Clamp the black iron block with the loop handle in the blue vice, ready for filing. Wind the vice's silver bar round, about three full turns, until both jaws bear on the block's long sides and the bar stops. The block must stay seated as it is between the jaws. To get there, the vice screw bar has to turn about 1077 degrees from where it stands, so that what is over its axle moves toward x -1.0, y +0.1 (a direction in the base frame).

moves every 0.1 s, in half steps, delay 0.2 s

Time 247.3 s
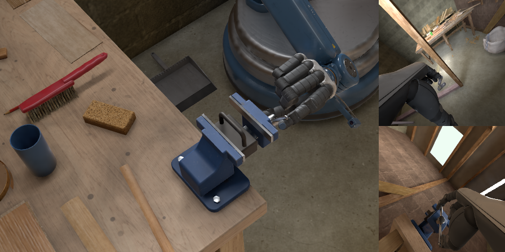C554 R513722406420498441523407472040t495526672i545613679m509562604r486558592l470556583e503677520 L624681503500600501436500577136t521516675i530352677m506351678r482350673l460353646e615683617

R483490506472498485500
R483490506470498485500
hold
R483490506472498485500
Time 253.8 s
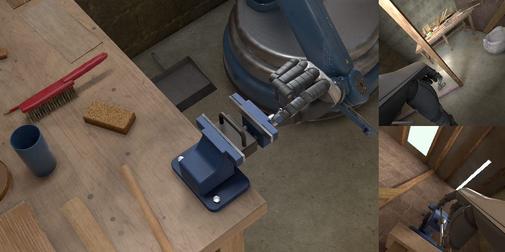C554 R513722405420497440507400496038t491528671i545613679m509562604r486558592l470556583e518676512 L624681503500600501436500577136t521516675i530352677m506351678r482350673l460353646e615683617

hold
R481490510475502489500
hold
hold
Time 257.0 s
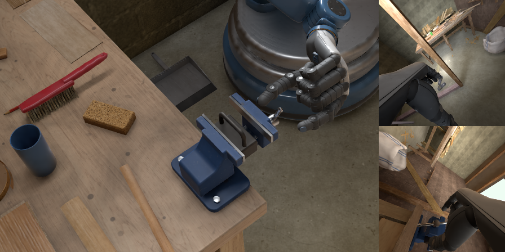C554 R519722411422498438562483423061t522510677i521623678m509562605r486557594l470555585e472670531 L624681503500600501436500577136t521516675i530352677m506351678r482350673l460353646e615683617

R498494502530500519500
R500496502530500519500
R502496502530500521500
R502496502530500521500
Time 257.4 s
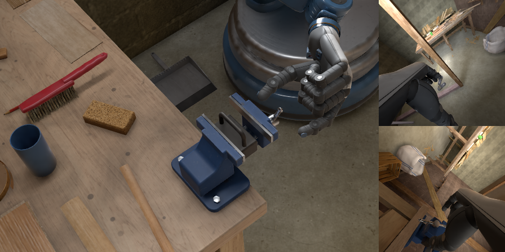C554 R519722411422500437562511423061t522510677i521623678m509562605r486557594l470555585e468668531 L624681503500600501436500577136t521516675i530352677m506351678r482350673l460353646e615683617

R500494500528500521500
R500496502530502521500
R500496502530502521500
R500496502530502521500
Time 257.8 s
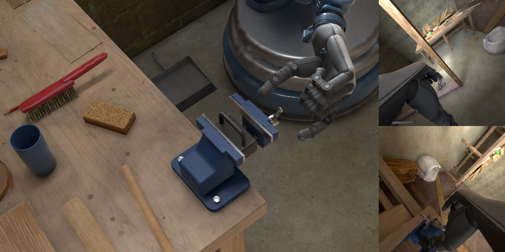C554 R520722410422501437559537428061t522510677i521623678m509562605r486557594l470555585e467666528 L624681503500600500436500577136t521516675i530352677m506351678r482350673l460353646e615683617

R500496502530500521500
R502496502530500519500
R500496502530502519500
R500496502530502521500
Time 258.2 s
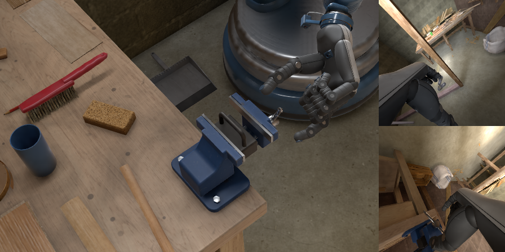C554 R520722411422502438550561439061t522510677i521623678m509562605r486557594l470555585e468665524 L624681503500600500436500577136t521516675i530352677m506351678r482350673l460353646e615683617

R500496502530502521500
R500498502530502521500
R500496502530502521500
R502496502530502521500
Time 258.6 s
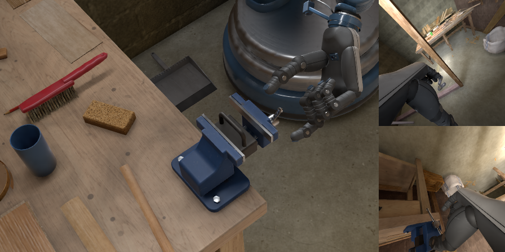C554 R519722411421503438539580455061t522510677i521623678m509562605r486557594l470555585e471665518 L624681503500600500436500577136t521516675i530352677m506351678r482350673l460353646e615683617

R500496502528502521500
R500496500528502521500
R500496502530502521500
R502496502530502521500
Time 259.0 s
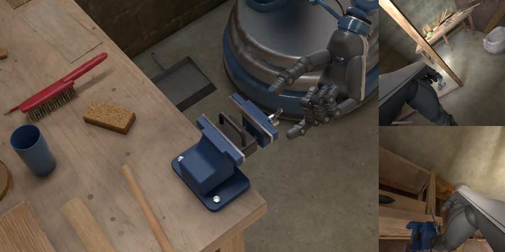C554 R519722411421503439524593474061t522510677i521623678m509562605r486557594l470555585e476665512 L624681503500600500436500577136t521516675i530352677m506351678r482350673l460353646e615683617

R502496502528502521500
R500498502528504521500
R500498502530504521500
R500496500530502521500
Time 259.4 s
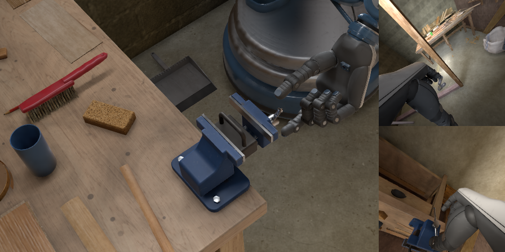C554 R520722411420503440508600495061t522510677i521623678m509562605r486557594l470555585e482664506 L624681503500600500436500577136t521516675i530352677m506351678r482350673l460353646e615683617

R502496500530500521500
R500498502528502521500
R500496502529502523500
R500498502531502523500
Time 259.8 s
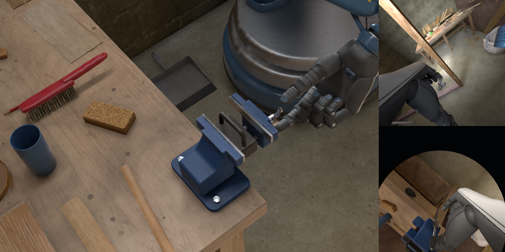C554 R520722411419504441492598517061t522510677i521623678m509562605r486557594l470555585e489664500 L624681503500600500436500577136t521516675i530352677m506351678r482350673l460353646e615683617

R502496502530502521500
R502496502528502521500e546502483
R502496502526500519500e557520508
R500498500526500519500e581544544
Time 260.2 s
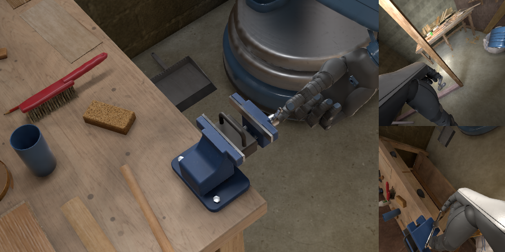C554 R519722411418503442476589538061t522510677i521623678m509562605r486557594l470555585e497663495 L624681503500600500436500577136t521516675i530352677m506351678r482350673l460353646e615683617

R500498504528502521500e597548556
R499500508529500523500e593538546
R501500508520498516500e563520525
hold
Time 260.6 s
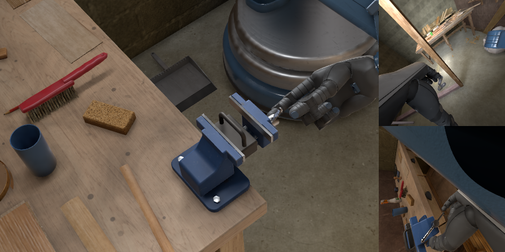C554 R519722410418503443465575556061t522510677i521623678m509562605r486557594l470555585e512670501 L624681503500600500436500577136t521516675i530352677m506351678r482350673l460353646e615683617

R500496502498500502500
hold
Rt500501500i500499500
R491496495t500504500i500497500r500500499
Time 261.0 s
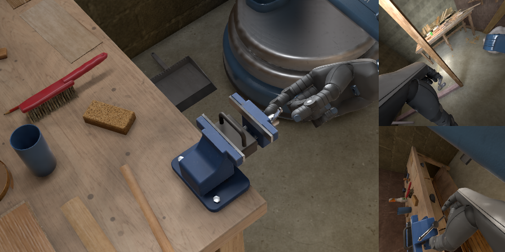C554 R519722411418502443459567562061t522510677i521623678m509562605r486557594l470555585e519672505 L624681503500600501436500577136t521516675i530352677m506351678r482350673l460353646e615683617

R481496488t500501500i500499500r499500500
R472496483t500502500i500497500
R472498483t500499500i500501500
R478496486498500498500
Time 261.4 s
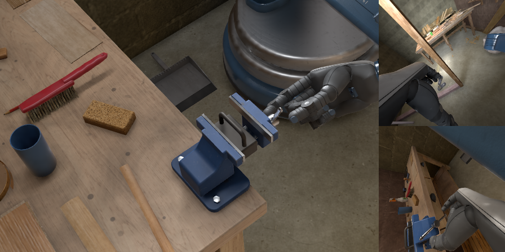C554 R518722409418502443459567562057t522512677i521621678m509562605r486557593l470555585e518672504 L624681503500600500436500577136t521516675i530352677m506351678r482350673l460353646e615683617

R485496492493500495500i500501500r501500500
R492496497487498491500
R496496500480498486500
R500496502478500484500
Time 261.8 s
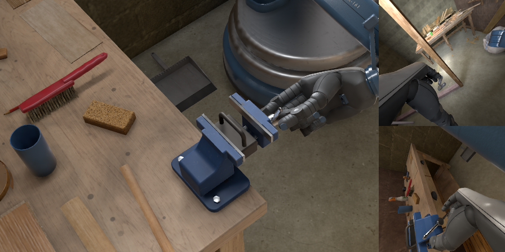C554 R513722406417502444460569561058t522512677i521621678m509562605r486557594l469555585e516671502 L624681503500600501436500577136t521516675i530352677m506351678r482350673l460353646e615683617

R500496502480500484500
R500496502483500488500
R498496504485500490500
R500496502485498490500
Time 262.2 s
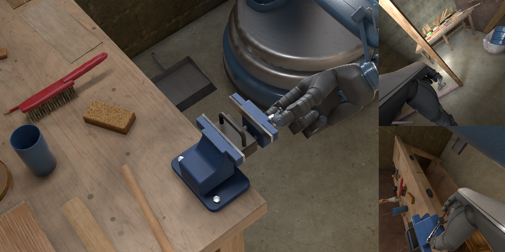C554 R513722405418503443468581550058t521512677i521621678m509562605r486557594l470555585e512673506 L624681503500600501436500577136t521516675i530352677m506351678r482350673l460353646e615683617

R500498502485498490500t504501500
R498498500485500490500t506501500i497500500
R500498498483500490500t508501500
R500496498481500488500t511501500
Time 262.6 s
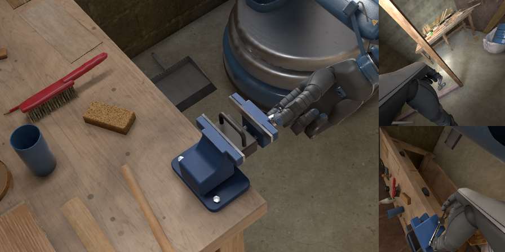C554 R512722406418503443474587542058t516511676i524620678m509562605r486557594l470555585e509674509 L624681503500600500436500577136t521516675i530352677m506351678r482350673l460353646e615683617

R500496498478498486500t514500500
R500498496478498484500t517500501i492502499
R500498496476498484500t521499502i491502499
R500496496472500483500t524499502i489503499
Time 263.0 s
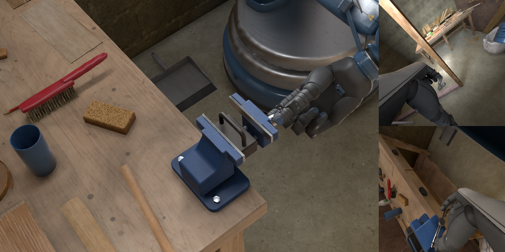C554 R512722406418503443478590537056t510513675i527620679m509562605r486557594l470555585e507674511 L624681503500600500436500577136t521516675i530352677m506351678r482350673l460353646e615683617

R501496494470500481500t527500502i488503498
R501498494468500479500t530500502i487504498
R500498496467498477500t532497501i487508498
R499498494465498478500t534497501i485510498
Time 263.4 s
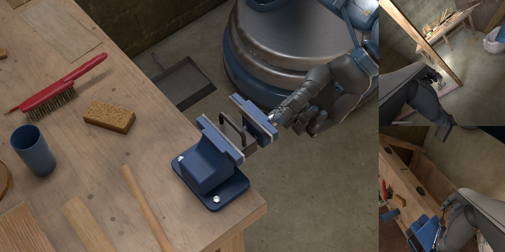C554 R513722406418503443482593531052t506515675i527615679m509562605r486557594l470555585e506675513 L624681503500600500436500577136t521516675i530352677m506351678r482350673l460353646e615683617

R499498492463500476500i484512498
R501498492461500474500i483513498
R501498492459498472500t542496502i481514497e476512543
R499498492457498472500t543495502i478515496
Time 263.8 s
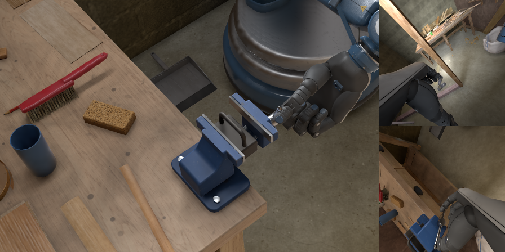C554 R512722406418504443487596525051t502516674i528614679m509562605r486557594l470555585e504676515 L624681503500600500436500577136t521516675i530352677m506351678r482350673l460353646e615683617

R499500492457498470500t544494502i475515496
R497498492457500470500t545493501i472516495
R497498492455500471500t544492501i469517494
R495500494459500472500t544490501i467518494
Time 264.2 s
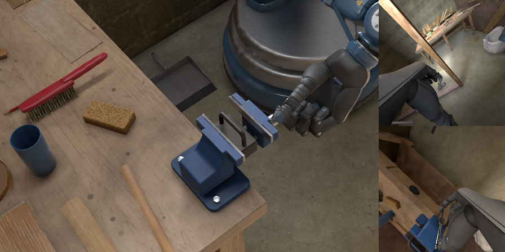C554 R513722406419504442492598518048t501518674i534615679m509562605r486557594l470555585e503677518 L625681503500600500436500577136t521516675i530352677m506351678r482350673l460353646e615683617

Rt544488502i465519494
R496500496465500478500t544487502i464520494
Rt544486502
Rt544484501i463521493
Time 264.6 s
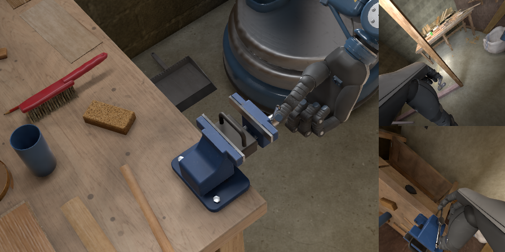C554 R513721406419504441496599512046t501521674i539615679m509562605r486557594l470555585e502677520 L624681503500600500436500577136t521516675i530352677m506351678r482350673l460353646e615683617

Rt544483502i463521493
R494502497t544482501i463522492
R494500497467500477500t544481501i463523492
R494500497467500477500t544480501i463524492
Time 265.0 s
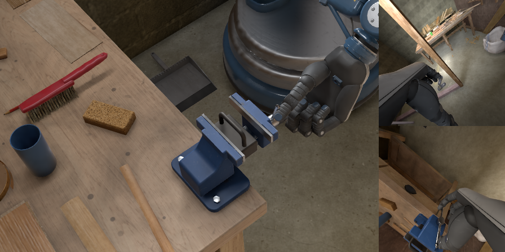C554 R513721406419504441497599511047t501521674i538616679m509562605r486557594l470555585e501677520 L624681503500600500436500577136t521516675i530352677m506351678r482350673l460353646e615683617

R494500497467500477500t544479501i463525492
Rt544478501
R492500497467502477500t544477501i463526492
Rt543476500i462527492
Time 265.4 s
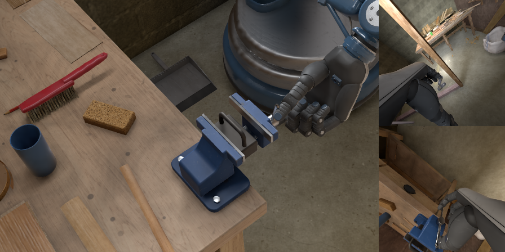C554 R513721406419504441498600509047t501521674i538616679m509562605r486557594l470555585e501677521 L624681503500600500436500577136t521516675i530352677m506351678r482350673l460353646e615683617

R492498499469502477500t544475500i462528492
R492498499469500475500t546474499i462528491
R492500499467500475500t546472499i462529490
Rt546471499
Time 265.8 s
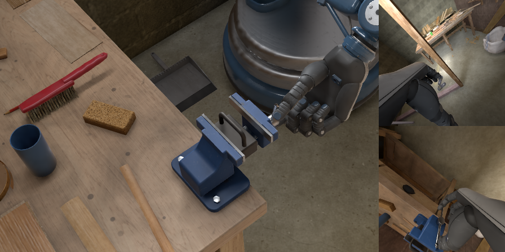C554 R513721406419503441499600507047t501521674i538617679m509562605r486557594l470555585e500677522 L625681503500600501436500577136t521516675i530352677m506351678r482350673l460353646e615683617

R492498497469502475500t546470499i462530491
R490498499t545470498i461531490
R490498499469502475500t545469498i462532490
R490498499469502475500t545467498i462532490
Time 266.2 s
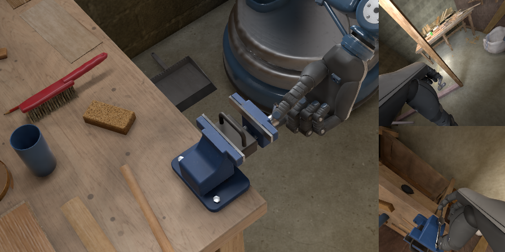C554 R513721406420503441501600505047t501521675i538616679m509562605r486557594l470555585e499677523 L624681503500600500436500577136t521516675i530352677m506351678r482350673l460353646e615683617

R490498497469502475500t527486502i479510498m500500499
R490498497469502475500t523495502i484500499m500500496r499500497l501501497
R490496497469502475500t522501502i485494499m500499495r500500496l501501496
R493496495469500477500i487496499m500500495r500500496
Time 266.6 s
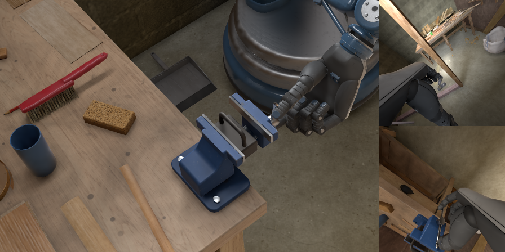C554 R513721406420504441502600503047t499521675i537616679m509562605r486557594l470555585e499678524 L624681503500600500436500577136t521516675i530352677m506351678r482350673l460353646e615683617

R495494490472500479500t529498505i490499499m500500495r500500496l501501496
Rt531496505i490502499m500500496r500500496 L500498502
R497492490476500482500t531495505i489504499m500500496r500500496l500501497
R497494490476500482500i489505499m500501498r499501498
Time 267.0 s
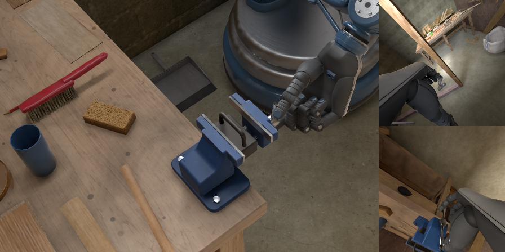C554 R512722407420504441507600499045t490521671i532613679m509562599r486557589l470556580e497678526 L624681503500600500436500577136t521516675i530352677m506351678r482350673l460353646e615683617

R497494490476500480500t531494505m500501501r499501500l500500501
Rt531494505i489506499m500500503r500501502 L500498502
R499492488474502483500t531493505m500500504r500500503l501499503
Rm500500504r500500503
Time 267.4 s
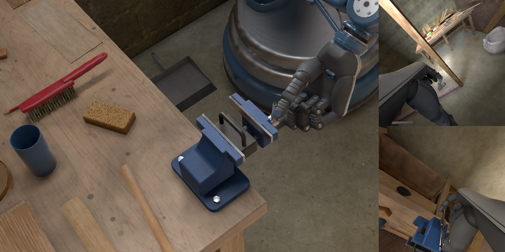C554 R512722407420505440508600498046t490520671i532613679m509562596r486558586l470557578e496678527 L624681503500600500436500577136t521516675i530352677m506351678r482350673l460353646e615683617

R499492490476500480500i489507500m500500503l500499502
R499492490474500481500m500500503r500500502l500500502
hold
Rl501500501
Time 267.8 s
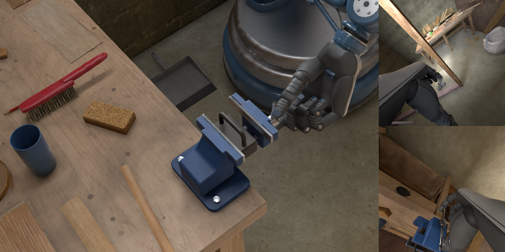C554 R512722407420505441508600497046t490520671i532613679m509562601r486558589l470556581e496678527 L624681503500600500436500577136t521516675i530352677m506351678r482350673l460353646e615683617

R499492488474500481500m500500501r500500501
Rl501500501
Ri489507499
R497494490474500483500
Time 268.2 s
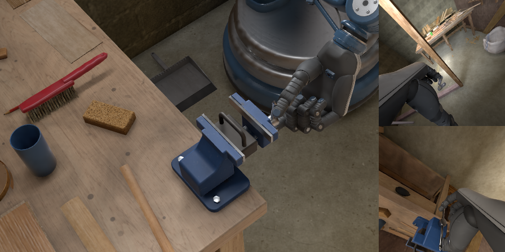C554 R512722407420505441509599495046t490520671i533613679m509562603r486558591l470556582e496678528 L624681503500600500436500577136t521516675i530352677m506351678r482350673l460353646e615683617

R497492490474500481500
Rm500500501
R499492488474502483500r500500501
R499492490474502481500
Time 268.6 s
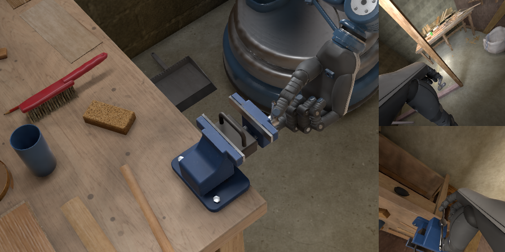C554 R512722407420505440510599494046t490520671i533613679m509562603r486558592l470556583e496678528 L624681503500600500436500577136t521516675i530352677m506351678r482350673l460353646e615683617

R499492490474500481500
hold
R499492490474500483500
R499492490474500481500
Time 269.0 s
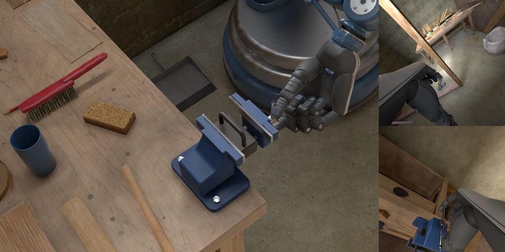C554 R512722407420505441511599493046t490521671i533614679m509562604r486558592l470556583e496678529 L624681503500600500436500577136t521516675i530352677m506351678r482350673l460353646e615683617

hold
R499492488474500483500
hold
R499492490474500481500
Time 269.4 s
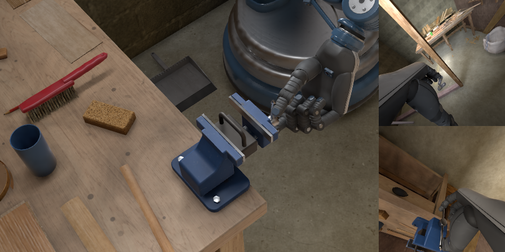C554 R512722407420505440512599492046t490521671i533614679m509562604r486558592l470556583e495678529 L624681503500600500436500577136t521516675i530352677m506351678r482350673l460353646e615683617

hold
R499492490474502481500
hold
R499492490474500481500
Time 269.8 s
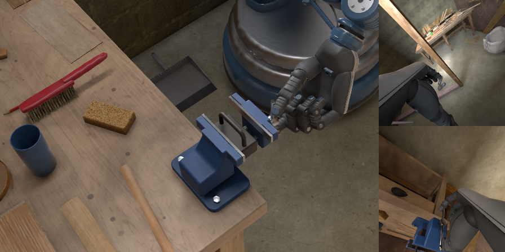C554 R512722407420505440513599490046t490521671i533613679m509562604r486558592l470556583e495678530 L624681503500600500436500577136t521516675i530352677m506351678r482350673l460353646e615683617

hold
R499492490474500481500
hold
R499492490474500481500
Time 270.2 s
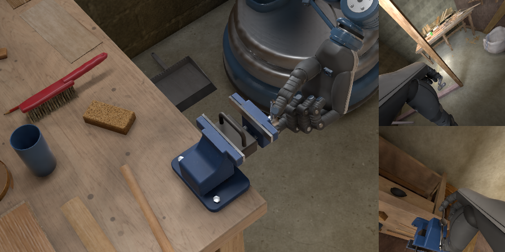C554 R512722407420505440514598489046t490521671i533614679m509562604r486558592l470556583e494678530 L624681503500600500436500577136t521516675i530352677m506351678r482350673l460353646e615683617

hold
R499492490474500481500
hold
R499492490474502481500
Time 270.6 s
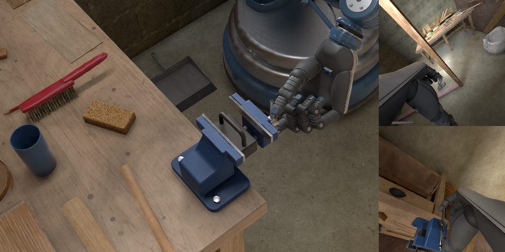C554 R512722407420505440515598488046t490521671i533614679m509562604r486558592l470556583e494678531 L624681503500600500436500577136t521516675i530352677m506351678r482350673l460353646e615683617

hold
R497492490474500481500
hold
R497492490474500481500
